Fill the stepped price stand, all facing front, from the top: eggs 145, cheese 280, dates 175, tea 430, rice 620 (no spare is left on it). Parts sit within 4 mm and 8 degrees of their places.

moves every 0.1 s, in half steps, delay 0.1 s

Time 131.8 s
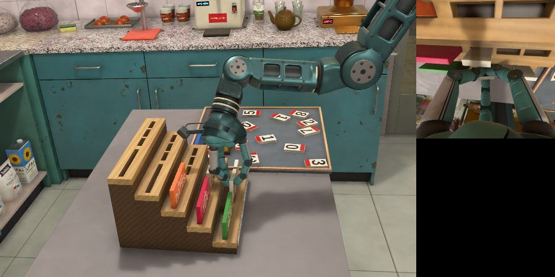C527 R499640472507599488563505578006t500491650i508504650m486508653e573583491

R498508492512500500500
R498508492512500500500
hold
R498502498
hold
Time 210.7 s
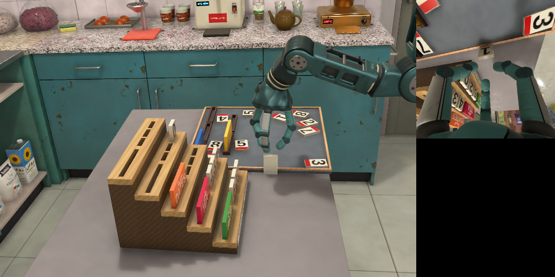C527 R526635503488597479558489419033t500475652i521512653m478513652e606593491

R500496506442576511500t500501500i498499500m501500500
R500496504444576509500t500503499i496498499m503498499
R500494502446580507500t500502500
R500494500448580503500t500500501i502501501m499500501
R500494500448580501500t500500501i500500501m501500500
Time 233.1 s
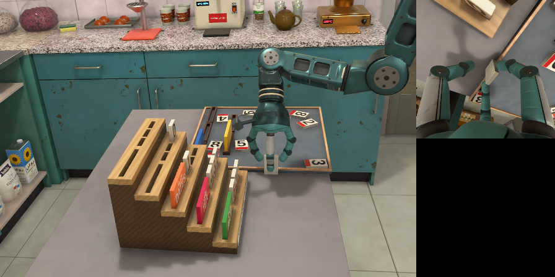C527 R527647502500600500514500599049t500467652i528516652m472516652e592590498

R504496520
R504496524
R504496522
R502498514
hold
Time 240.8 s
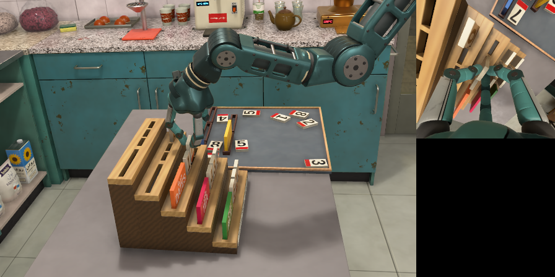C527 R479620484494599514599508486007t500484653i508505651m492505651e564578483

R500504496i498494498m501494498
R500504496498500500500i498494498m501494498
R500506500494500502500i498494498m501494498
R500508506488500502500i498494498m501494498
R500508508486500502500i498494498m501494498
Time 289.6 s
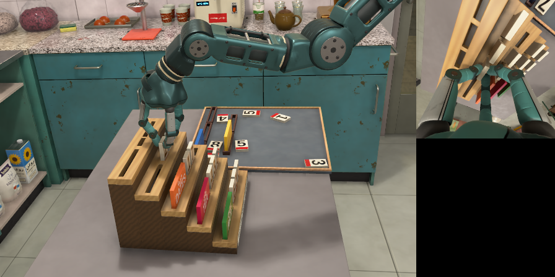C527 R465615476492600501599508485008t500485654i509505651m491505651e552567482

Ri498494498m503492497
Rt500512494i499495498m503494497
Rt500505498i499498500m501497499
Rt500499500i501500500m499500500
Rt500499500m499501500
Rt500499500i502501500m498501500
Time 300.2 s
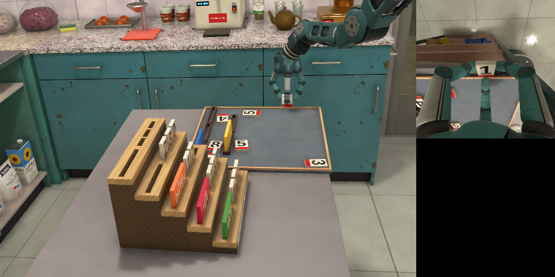C527 R553650610500600501579500438035t500472653i525514653m481511651e592573541

R498484482
R498488478
R496490476
R496494476498500502500
R496498476
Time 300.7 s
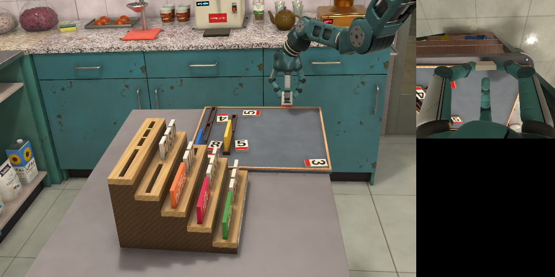C527 R553646605500600500579500438035t500472653i525514653m481511651e593578534

R496498478
R498498480
R498486490
R498472496
R492458494498496500500
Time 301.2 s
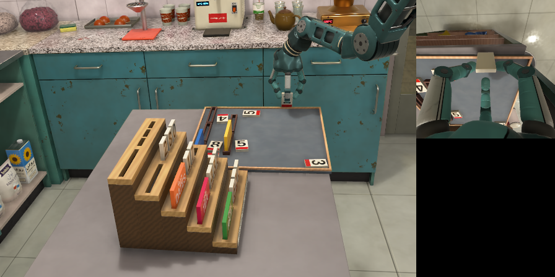C527 R552644600499600500579501438035t500472653i525514653m481511651e594581530

R480448486496492500500
R455444459494480500500
R429446431490468498500
R415450415490464498500
R413454411490462500500
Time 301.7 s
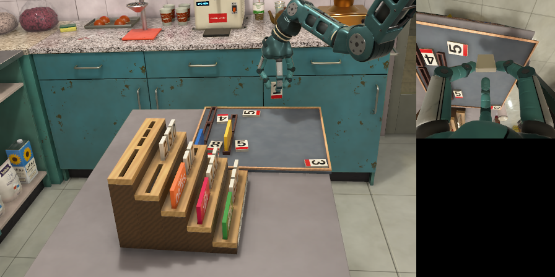C527 R540630589500600494588497454035t500472653i525514653m481511651e591581528

R415458407488462500500
R415458409490462500500
R417456409492462502500
R417456407492464502500i494496498
R417456405492464502500
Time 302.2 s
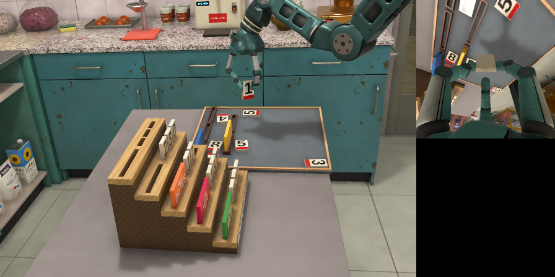C527 R517618563504599487599495489035t500472653i525514653m481511651e579578525

R421456405492464502500
R421454403494464504500
R423454405494464504500
R423454405496464504500
R423452401496464506500
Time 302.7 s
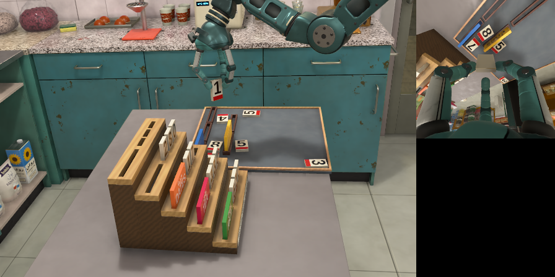C527 R495605536507598484597497524035t500472653i525514653m481511651e564571520

R427452401496466506500
R427452401496466506500
R429452401498468508500
R431450399500468510500
R433448399500468510500
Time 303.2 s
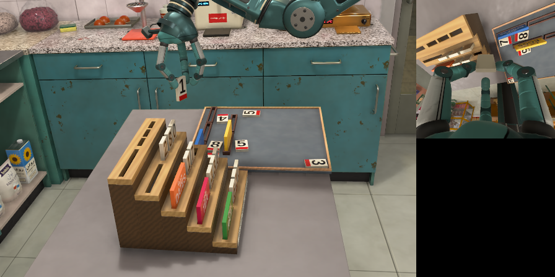C527 R475592509507599484584503554035t500472653i525514653m481511651e547559511

R435448399498470512500
R437450399500472514500
R443452407500474514500
R459462429500480510500
R477476456500488508500
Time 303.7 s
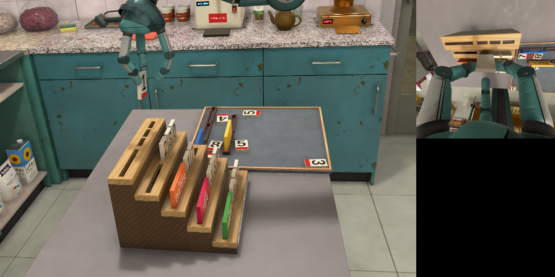C527 R458578482500599485566511575035t500472653i525514653m481511651e534540499

R488488480
hold
hold
hold
R500502500
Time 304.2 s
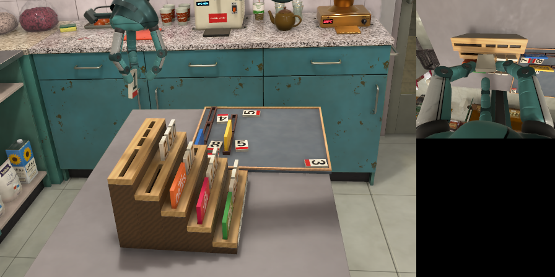C527 R455576478498599485563512577035t500472653i525514653m481511651e532535496

R500510500e500510500
R502522500e500524500
R502536500e500536500
R500548502e502542500
R500550500e500542500
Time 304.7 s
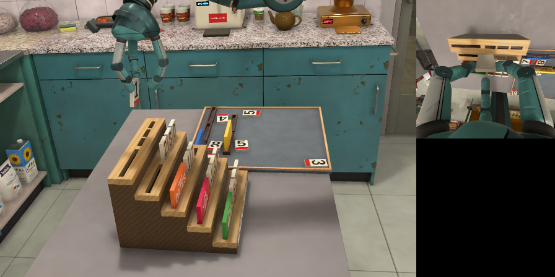C527 R455583478498599485563512577035t500472653i525514653m481511651e532540496

R500538500e500538500
R500536500e500538500
R500536500e500538500
R500536500e500538500
R500538500e500540500
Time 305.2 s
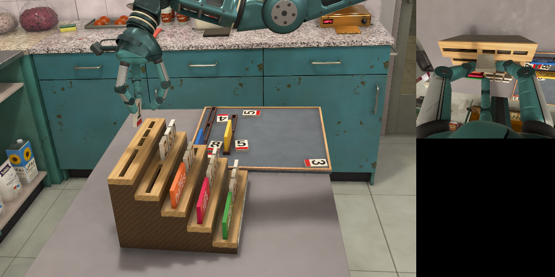C527 R455594478498599485563512577035t500472653i525514653m481511651e532551496

R500538500e500540500
R500530500e498538500
R500514500
hold
hold
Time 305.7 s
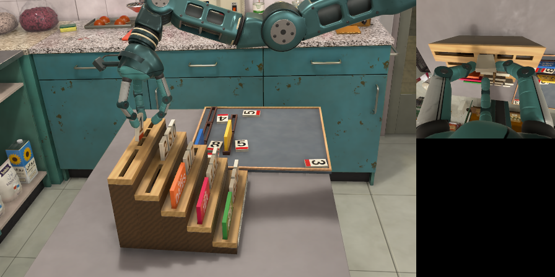C527 R455601478498599485563512577035t500472653i525514653m481511651e532561496

hold
hold
hold
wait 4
R502502500502498500500
R504506498504498500500
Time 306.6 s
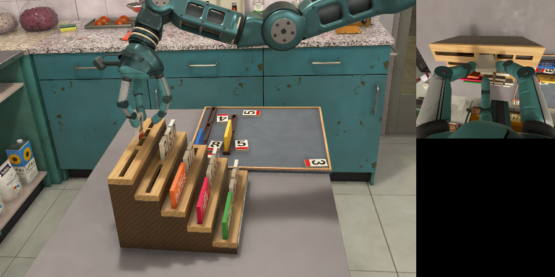C527 R455602478498599486563512577035t500472653i525514653m481511651e532560496

R504508498
R502510500
R500508502
R500506504
R500504506
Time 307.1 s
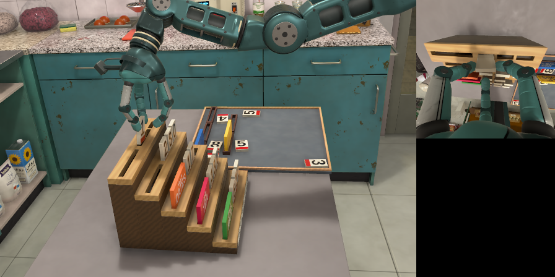C527 R456604478498599487562511577035t500472653i525514653m481511651e532562495

R500504506
R498504502502498500500
R496506498508500498500
R496508496512500498500
R498508494514500498500
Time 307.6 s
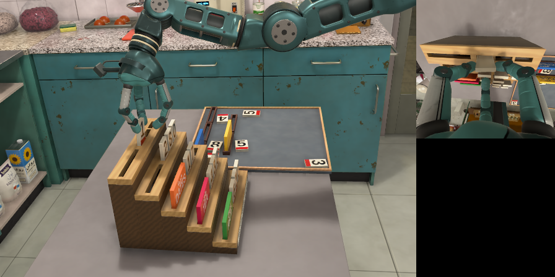C527 R455605478499600491562508578035t500472653i524514653m481511651e532561495

R498508494514500498500
R496508494512500498500
R498508496508500498500
R500504498504500500500
hold
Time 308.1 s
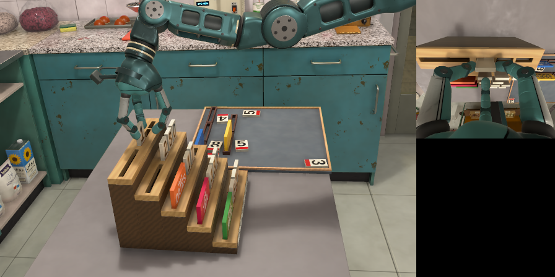C527 R455607477501600501562499578035t500472653i524514653m481511651e531558491

hold
Rt500503499i497498498
Rt500501500i499499500
Rt500499500i501500500
Rt500499500m499501500
Rt500498500i501501500m498501500
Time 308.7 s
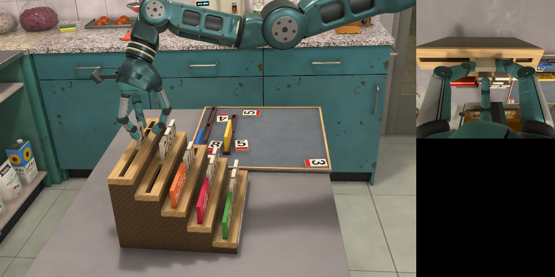C527 R455607477500600501562499578037t500471653i525515653m481511651e531558490

Rt500498500i502501500m497502500
Rt500497500i503502500m496502500
Ri502501500
Rt500500499m495503501
R500500500t500501500
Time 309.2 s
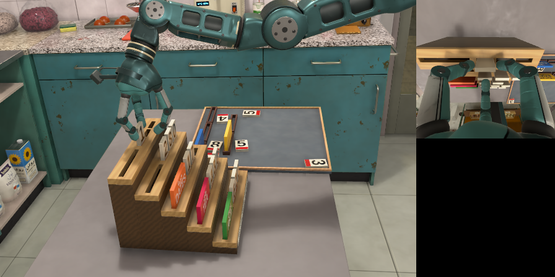C527 R455607477500600501562499578044t500467653i528516653m477513651e531558490

R500498500t500501500m496502501
R500488500
R500474500
R500462502
R502458510500502498500i499500500
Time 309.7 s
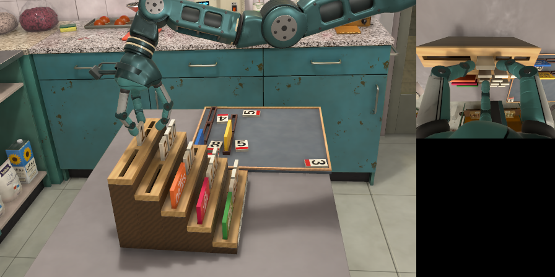C527 R455604477500600501562499578047t500468653i528516653m473516652e531557490

R513466542500508498500
R527480576498514498500
R539506601498518496500
R547526615500522496500
R550540617500526498500
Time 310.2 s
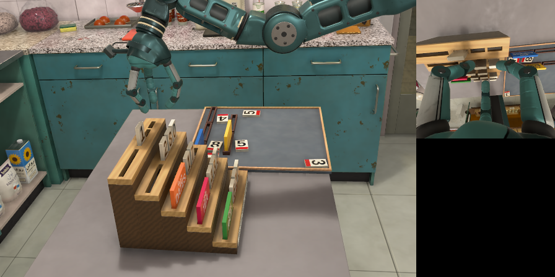C527 R461599495502600500571498571046t500468653i527516653m473516652e533562498

R551546615500528500500
R551550611500528502500
R551550611500528502500
R553550611500528502500
R553550611500528502500
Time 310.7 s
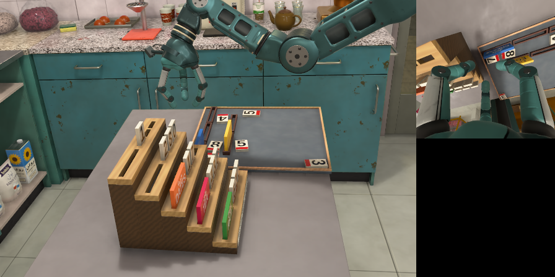C527 R475612526501600499587500550046t500468653i527516653m473516652e545580514

R555548611500530502500
R555546611500530502500
R557548609500530502500
R557548609500530504500
R559546609500530504500
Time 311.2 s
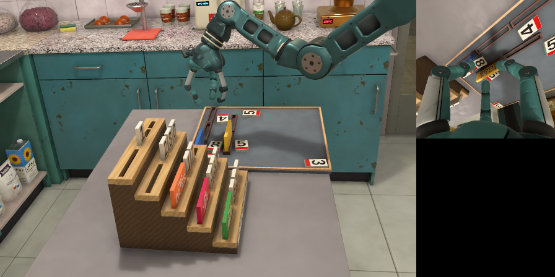C527 R491626557498600498597503523046t500468653i527516653m473516652e559589526

R559544609502530504500
R561546607502530504500
R561546605502530504500
R559552599502530504500
R555556587502526504500
